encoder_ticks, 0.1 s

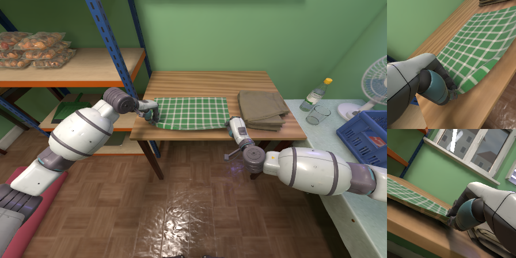R joints 73 59 -88 121 -39 -60 109, 688 -186 815, 69 10 -71, 71 3 70, 0, tips 20 52 153, 30 63 155, 5 61 154. L joints 56 44 -34 107 46 -69 12, 728 221 811, 0 0 -100, -90 43 0, 0, tips 22 -45 154, 30 -64 155, 9 -64 155. Torso joints 438. Base. Head 0 52. Camera 211 0 1386, 62 0 -78, 0 -100 0
2876,2724,1052,3424,1599,1361,3285,0,20,52,153,30,63,155,5,61,154,2689,2550,1666,3271,2570,1267,2186,0,22,-45,154,30,-64,155,9,-64,155,438,0,0,2048,2049,2634

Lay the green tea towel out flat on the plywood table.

2876,2724,1052,3423,1599,1361,3286,0,26,89,135,28,36,143,7,50,148,2688,2550,1666,3268,2569,1269,2184,0,26,-84,136,28,-40,143,7,-49,147,438,0,0,2048,2048,2634
